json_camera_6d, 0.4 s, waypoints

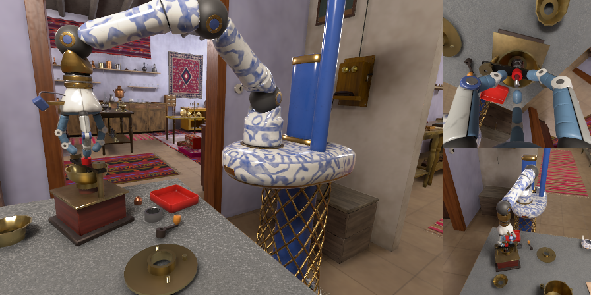R -346 3 596, -2 98 21, -59 -18 79, 40, tips 0 -28 147, 24 14 147, -24 14 147. Base. Camera 1140, 4 -98 -22
{"arm": {"position": [-0.346, 0.003, 0.596], "rotation": [-0.810, 0.107, -0.576, -0.586, -0.184, 0.789], "gripper": 0.040, "thumb": [0.000, -0.028, 0.147], "index": [0.024, 0.014, 0.147], "middle": [-0.024, 0.014, 0.147]}, "base": [0.000, 0.000, 0.000]}

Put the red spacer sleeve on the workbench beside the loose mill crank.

{"arm": {"position": [-0.347, 0.018, 0.598], "rotation": [-0.810, 0.107, -0.577, -0.586, -0.184, 0.789], "gripper": 0.032, "thumb": [0.000, -0.023, 0.147], "index": [0.019, 0.012, 0.147], "middle": [-0.020, 0.011, 0.147]}, "base": [0.000, 0.000, 0.000]}
